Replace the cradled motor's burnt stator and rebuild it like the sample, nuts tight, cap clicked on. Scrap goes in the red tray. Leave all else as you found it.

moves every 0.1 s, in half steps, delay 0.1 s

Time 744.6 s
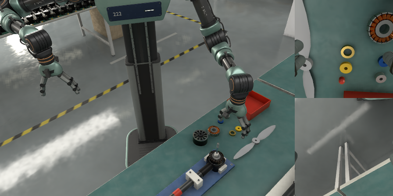C539 R394638443500600500600500504126t500425646i512574647m488574647e341568501 L576690424500600500440500580108t500563646i512439647m488438647e570626504

L453438435t500494499i500512500m500512500
L451442432t500494499i500513500m500513500
L449446432t500493499i500511500m500511500
L448448427t500492500i500505500m500505500
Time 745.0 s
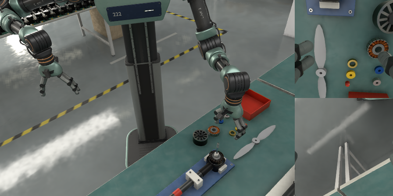C539 R394639443500600500600500504126t500425646i512574647m488574647e341568501 L565677409500600500440500580086t500556645i512453646m488452646e561627490

L448454427t500491500i500503500m500504500
L451466432t500491500
L459480444t500501500i500504500m500504500
L473502462t500496501i500508500m500508500
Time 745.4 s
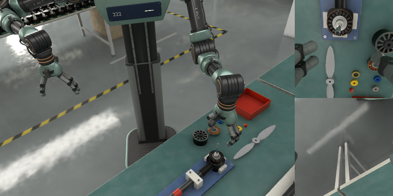C539 R394639443500600500600500504126t500425646i512574647m488574647e341568501 L554669393500600501440500580072t500546645i512457646m488458646e548621471

L486522481t500501500i500501500m500501500
L497544495t500492500i500504500m500504500
L502560502t500497500i500496500m500496500
L502562502t500498500i500497500m500497500
